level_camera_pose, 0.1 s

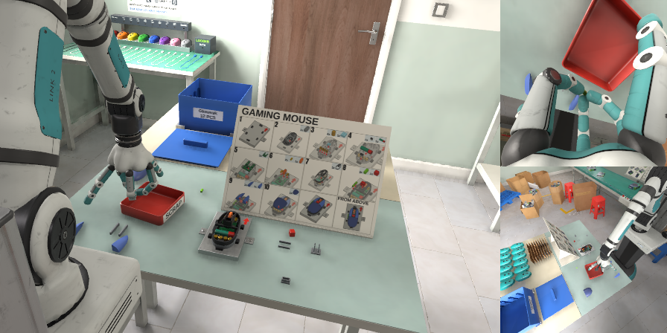R -262 578 827, 0 100 0, 72 0 -70, 9, tips 0 -12 132, 103 -33 137, 8 10 133, -8 10 133, -106 -34 135. Base. Camera 659, 3 50 87, 100 -7 0
R434644457500600500572500430009t500500500i500500500m500500500r500500500l500500500 B500500500

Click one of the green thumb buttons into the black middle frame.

R449644453500600500548500412000t500507495i498501502m495495495r505494495l504501503
